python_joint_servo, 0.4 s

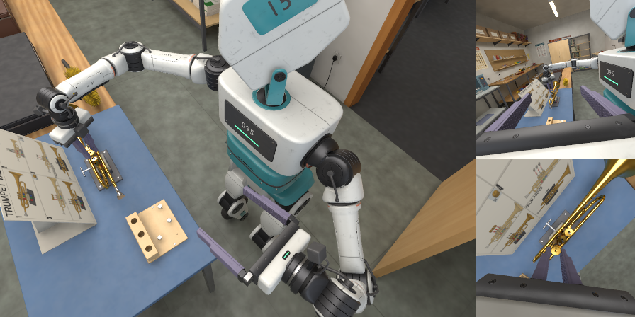R joints 84 62 -79 80 -94 96 -98, 503 -432 168, 0 0 -100, -90 -44 0, 24. L joints 30 45 13 120 -54 81 -31, 358 157 450, 10 -99 -13, -99 -9 -6, 128. Torso joints 386. Base. Camera 508 326 995, -40 -39 -83, -74 67 4
right.servo_j([1.473, 1.076, -1.376, 1.399, -1.636, 1.673, -1.712])
right.gripper.move(0.024)
left.servo_j([0.530, 0.788, 0.226, 2.100, -0.936, 1.418, -0.540])
left.gripper.move(0.128)
torso.move(0.386)
base.move(0.000, 0.000, 0.000)

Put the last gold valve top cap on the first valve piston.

right.servo_j([1.453, 1.079, -1.381, 1.404, -1.641, 1.649, -1.709])
right.gripper.move(0.000)
